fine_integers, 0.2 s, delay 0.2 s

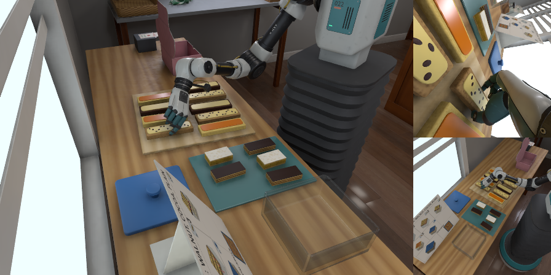R 560 -322 34, 50 -27 -82, 47 88 0, 33, tips 15 12 125, 15 78 126, 6 44 72, -10 40 63, -21 39 58. Base. Camera 1083 392 647, -56 -57 -60, -71 71 -1
55957,-32189,3363,6190,24670,-1941,3317,1477,1248,12465,1493,7758,12558,597,4371,7170,-956,4019,6348,-2137,3906,5757,0,0,0

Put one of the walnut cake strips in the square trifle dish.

55968,-32204,7698,5949,24701,-1957,1706,1479,1843,12456,1508,7293,12460,597,4371,6871,-953,4115,6080,-2137,4006,5557,1,-1,-1
